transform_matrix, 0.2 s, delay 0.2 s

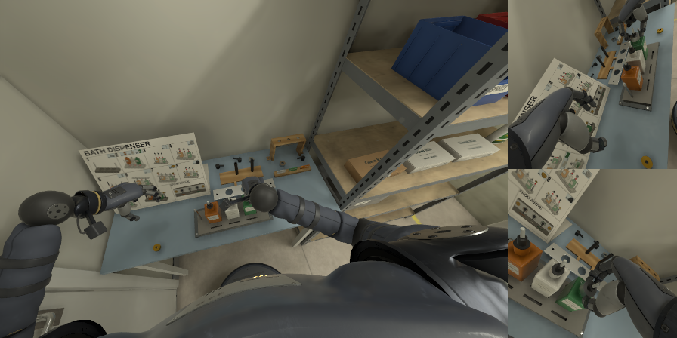R 404 -67 144, 0 0 -100, 100 4 0, 24, tips 15 27 124, 24 68 126, 6 64 124, -10 43 56, -22 42 51. L 411 275 216, 0 0 -100, -71 71 0, 62, tips 15 -8 125, 24 -85 125, 6 -85 125, -10 -40 66, -21 -39 60. Base. Camera 120 -16 739, 56 -13 -82, -23 -97 0
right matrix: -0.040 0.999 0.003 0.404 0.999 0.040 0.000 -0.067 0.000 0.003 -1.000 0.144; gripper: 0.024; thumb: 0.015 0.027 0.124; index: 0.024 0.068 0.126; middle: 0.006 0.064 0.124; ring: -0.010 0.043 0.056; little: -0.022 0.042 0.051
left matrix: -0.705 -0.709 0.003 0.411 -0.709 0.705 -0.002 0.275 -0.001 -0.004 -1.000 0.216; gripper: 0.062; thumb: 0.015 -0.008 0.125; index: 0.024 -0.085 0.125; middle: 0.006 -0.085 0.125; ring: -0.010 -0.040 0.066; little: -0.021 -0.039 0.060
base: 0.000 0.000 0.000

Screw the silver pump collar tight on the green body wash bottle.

right matrix: -0.135 0.991 0.002 0.404 0.991 0.135 0.000 -0.066 -0.001 0.002 -1.000 0.144; gripper: 0.032; thumb: 0.015 0.022 0.124; index: 0.024 0.072 0.126; middle: 0.006 0.069 0.125; little: -0.021 0.042 0.051
left thumb: 0.015 -0.009 0.125; index: 0.024 -0.086 0.125
